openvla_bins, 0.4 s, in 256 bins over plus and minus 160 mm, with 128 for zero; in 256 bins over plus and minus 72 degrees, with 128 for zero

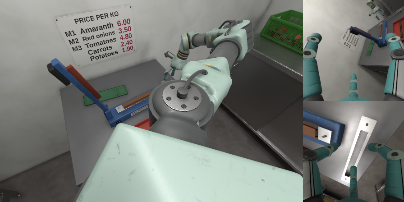R 130 -140 860, -22 66 72, 90 -15 40, 73, tips 0 -47 146, 38 22 147, -37 21 146. L -430 150 198, 38 -67 64, 83 55 8, 142, tips 0 82 147, 71 -41 147, -71 -41 147. Base. Head -73 51. Camera 693, 0 -63 -77

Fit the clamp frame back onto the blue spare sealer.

135 144 155 133 129 106 141 128 127 128 131 129 128 125 129 128 128 128 128 128 128 128 255 128 128 128 128 128 128 128 128 128 128 128 128 128 128
